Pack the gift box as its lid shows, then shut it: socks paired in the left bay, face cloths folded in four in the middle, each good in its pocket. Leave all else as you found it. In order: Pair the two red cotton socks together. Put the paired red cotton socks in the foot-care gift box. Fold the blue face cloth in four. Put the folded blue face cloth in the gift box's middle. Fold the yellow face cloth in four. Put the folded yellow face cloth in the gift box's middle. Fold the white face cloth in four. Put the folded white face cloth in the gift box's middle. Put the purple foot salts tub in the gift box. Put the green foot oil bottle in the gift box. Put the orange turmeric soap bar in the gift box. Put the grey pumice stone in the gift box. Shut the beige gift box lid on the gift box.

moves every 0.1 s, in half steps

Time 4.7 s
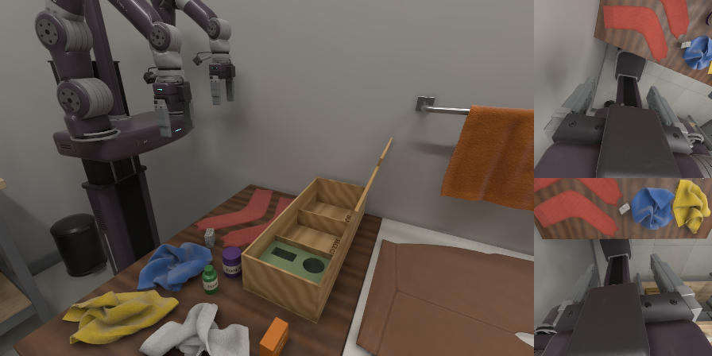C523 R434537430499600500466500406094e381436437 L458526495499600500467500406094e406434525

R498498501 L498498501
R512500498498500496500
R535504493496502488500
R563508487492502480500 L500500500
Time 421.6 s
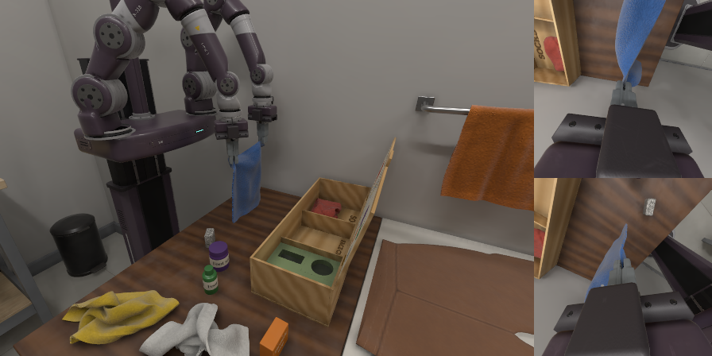C523 R470564440500600501404500474005e433448436 L493560481500600500413500550003e460443498

hold
hold
hold
hold
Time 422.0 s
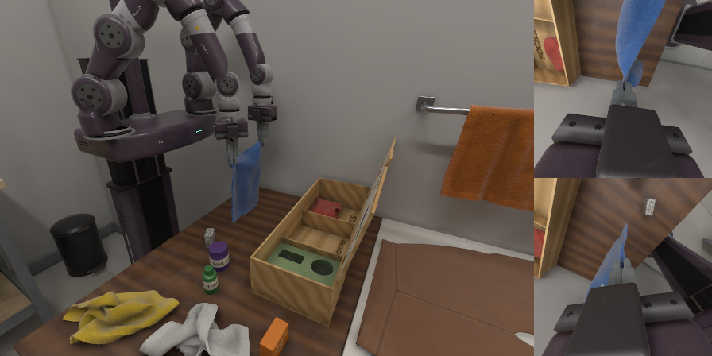C523 R470564440500600501404500474005e433448436 L493560481500600500413500550003e460443498

hold
hold
hold
hold
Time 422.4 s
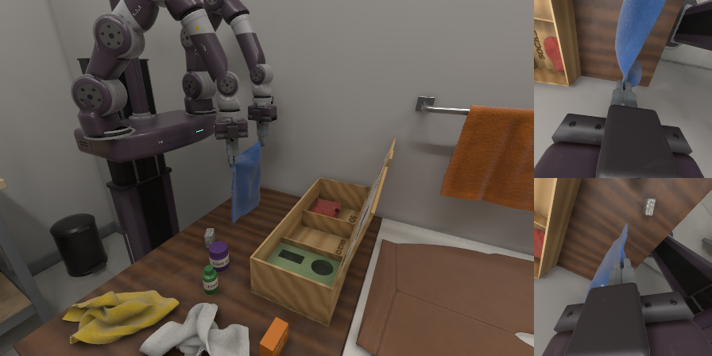C523 R470564440500600501404500474005e433448436 L493560481500600500413500550003e460443498

hold
hold
R496498497 L498498501
R495498494497500499500
R493498490 L499498503
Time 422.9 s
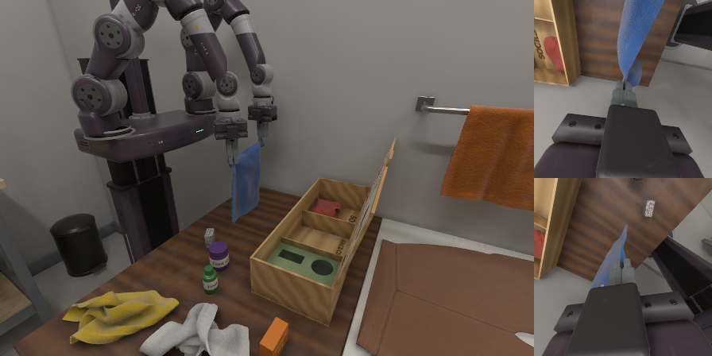C523 R469564439500600500403500474005e433448436 L493560481500600500413500550003e460443498

R491498491 L499498503
R491498491 L499498503
R493498490 L499498503
R493498490 L499498503
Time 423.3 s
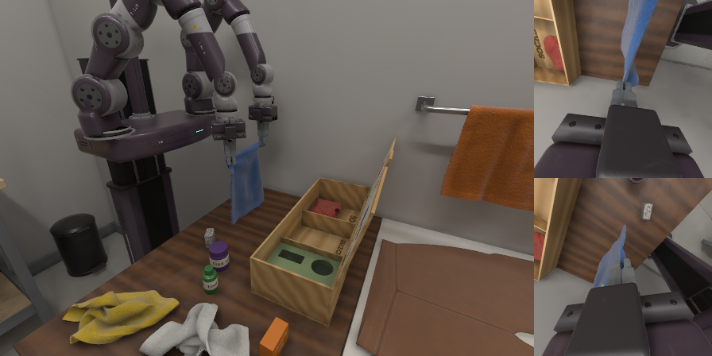C523 R468564437500600500403500474005e432447435 L494560481500600500413500550003e460443498

R493498490 L499498503499500498500
R499498503 L497498499500500500500
hold
hold
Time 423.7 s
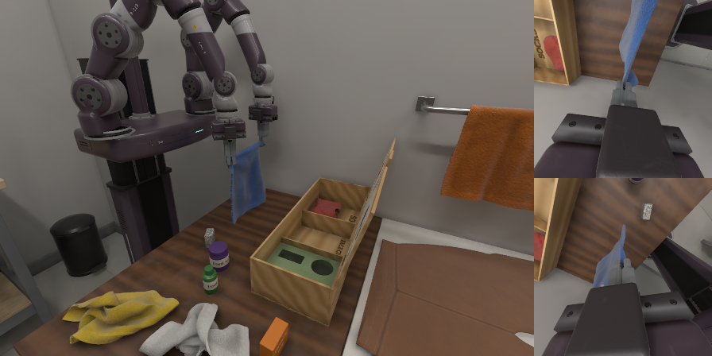C523 R468564438500600499403500474005e432447435 L494560481500600500413499550003e460443498

hold
hold
hold
hold
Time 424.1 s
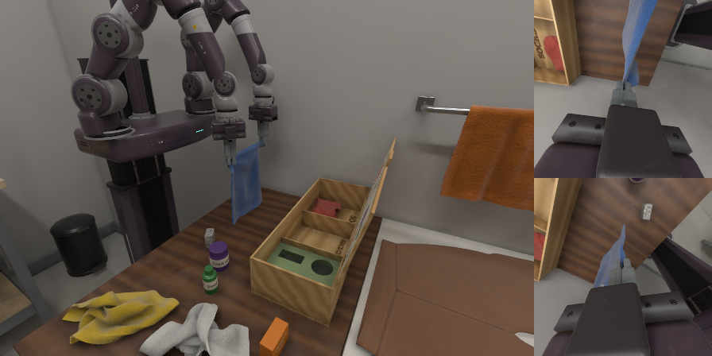C523 R468564438500600500403500474005e432447435 L494560481500600500413499550003e460443498

hold
hold
hold
hold
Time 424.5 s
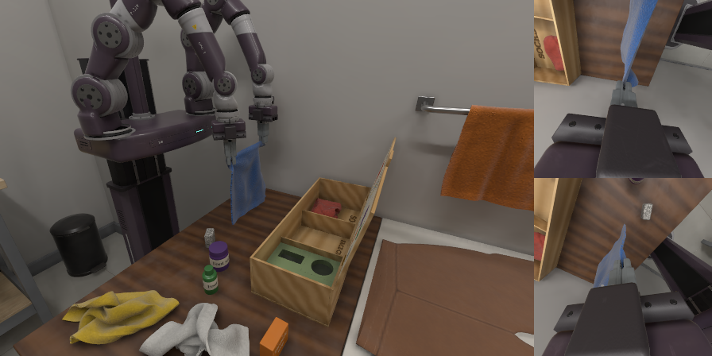C523 R468564438500600500403500474005e432447435 L494560481500600500413499550003e460443498

hold
hold
hold
hold
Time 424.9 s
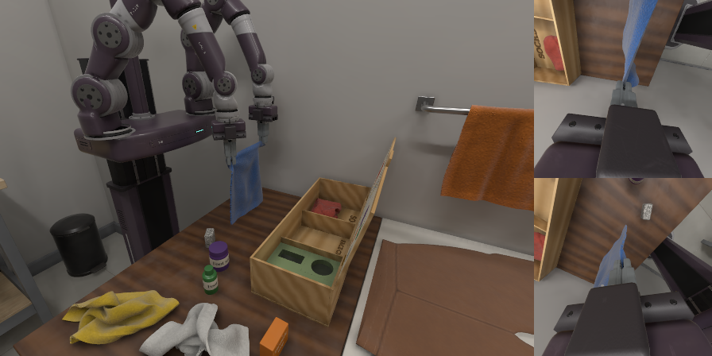C523 R468564438500600500403500474005e432447435 L494560481500600500413499550003e460443498

hold
hold
hold
hold
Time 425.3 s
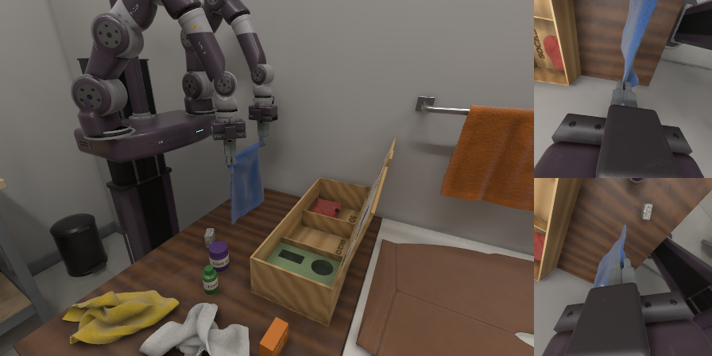C523 R468564438500600500403500474005e432447435 L494560481500600500413499550003e460443498

hold
hold
R496506500 L496506500499500498500
R497516499 L496514500
